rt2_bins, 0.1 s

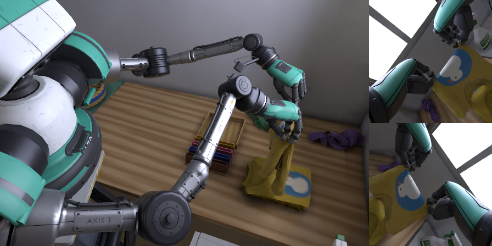R 579 149 1144, 30 -9 -95, 94 21 27, 0, tips 9 38 124, 22 50 126, 6 55 129, -13 47 122, -28 49 110. L 621 280 1148, 30 -9 -95, -68 68 -28, 0, tips 15 -51 120, 25 -59 127, 4 -41 122, -13 -47 121, -27 -49 109. Base. Camera 351 -433 1680, -6 76 -65, 100 5 -3

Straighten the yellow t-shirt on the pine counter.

0 129 128 131 129 128 132 255 128 128 128 128 128 128 128 128 128 128 128 128 128 128 128 127 127 130 127 129 132 255 128 128 128 128 128 128 128 128 128 128 128 128 128 128 128 128 128 128
